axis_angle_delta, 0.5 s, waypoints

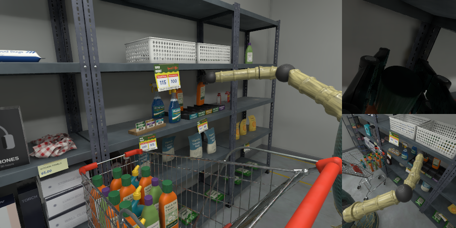R 1013 -702 656, 66 -75 -4, -75 -66 0, 38. Base. Camera 381 887 709, 50 -84 -21, -86 -50 -4

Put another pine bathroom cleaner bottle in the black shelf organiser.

position: 7.1 -1.8 0.3; rotation: -0.83 -0.49 0.27 0.3; gripper: 2.8
base: 0.0 0.0 0.0
